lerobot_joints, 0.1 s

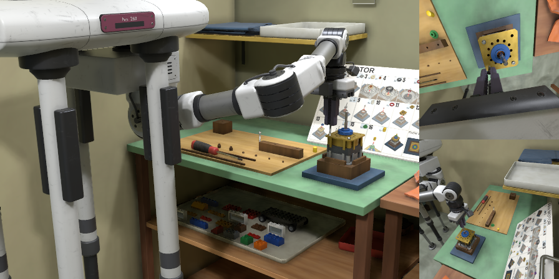R joints 87 102 -75 98 -75 103 -163, 638 -295 948, -1 0 -100, -4 -100 0, 8. Torso joints 521. Base. Camera -696 -983 1309, 73 62 -27, 64 -77 -2
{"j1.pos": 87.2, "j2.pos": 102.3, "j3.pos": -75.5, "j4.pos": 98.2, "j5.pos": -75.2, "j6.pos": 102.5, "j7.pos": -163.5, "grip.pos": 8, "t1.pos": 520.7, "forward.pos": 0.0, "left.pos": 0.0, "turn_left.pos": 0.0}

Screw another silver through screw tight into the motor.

{"j1.pos": 87.3, "j2.pos": 101.7, "j3.pos": -75.7, "j4.pos": 98.5, "j5.pos": -75.8, "j6.pos": 102.3, "j7.pos": -165.4, "grip.pos": 0, "t1.pos": 520.7, "forward.pos": -0.1, "left.pos": -0.2, "turn_left.pos": 0.0}
